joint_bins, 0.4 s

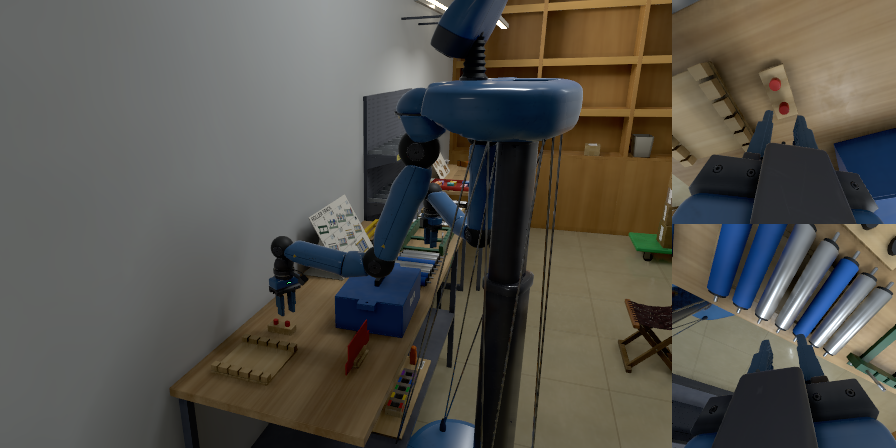R joints 28 -8 121 0 -113 -87, 343 -356 993, 1 -1 -100, 85 -52 1, 36. L joints 20 12 87 0 -100 -32, 486 366 934, 0 0 -100, -20 -98 1, 31. Torso joints 824. Base. Camera -607 1412 1700, 61 -74 -30, -77 -63 -2

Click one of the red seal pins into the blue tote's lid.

128 128 128 128 128 128 98 128 128 122 128 135 128 85 128 128 128 128
